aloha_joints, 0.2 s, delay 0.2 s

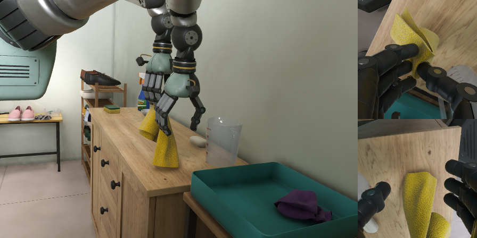R joints 130 55 -125 131 -69 14 -5, 422 -245 162, 6 9 -99, -98 21 -4, 64, tips 0 -42 145, 23 40 146, 0 40 147, -23 40 147. L joints 121 -3 -106 95 -69 29 28, 446 -91 204, -1 -1 -100, 95 33 -1, 3, tips 0 8 143, 23 -8 145, 0 -13 147, -23 -7 146. Torso joints 669. Base. Camera -19 -865 353, 56 80 -22, 82 -56 7
[2.113, -0.045, -1.848, 1.658, -1.209, 0.515, 0.485, 0.03, 0.000, 0.008, 0.143, 0.023, -0.008, 0.145, 0.000, -0.013, 0.147, -0.023, -0.007, 0.146, 2.264, 0.958, -2.176, 2.294, -1.209, 0.243, -0.085, 0.51, 0.000, -0.042, 0.145, 0.023, 0.040, 0.146, 0.000, 0.040, 0.147, -0.023, 0.040, 0.147, 0.669, 0.000, 0.000, 0.000]

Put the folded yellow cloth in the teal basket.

[2.114, -0.045, -1.848, 1.658, -1.210, 0.515, 0.484, 0.00, 0.000, 0.004, 0.141, 0.023, -0.008, 0.145, 0.000, -0.007, 0.145, -0.023, -0.007, 0.145, 2.246, 1.068, -2.176, 2.440, -1.201, 0.147, 0.202, 0.51, 0.000, -0.042, 0.145, 0.023, 0.040, 0.146, 0.000, 0.041, 0.147, -0.023, 0.040, 0.147, 0.669, 0.000, 0.000, 0.000]
